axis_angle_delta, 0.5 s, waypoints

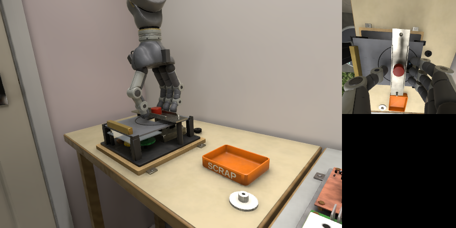R 568 -26 907, 0 0 -100, 98 -21 0, 55, tips 0 -41 176, 30 37 178, 0 37 178, -30 37 178. Camera 138 -383 1028, 79 56 -25, 57 -82 -7

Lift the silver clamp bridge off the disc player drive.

position: 0.0 0.0 -0.3; rotation: 0.14 -0.95 -0.27 0.1; gripper: 4.4; thumb: 0.0 0.6 0.0; index: 0.0 -0.5 0.0; middle: 0.0 -0.5 0.0; ring: 0.0 -0.5 0.0
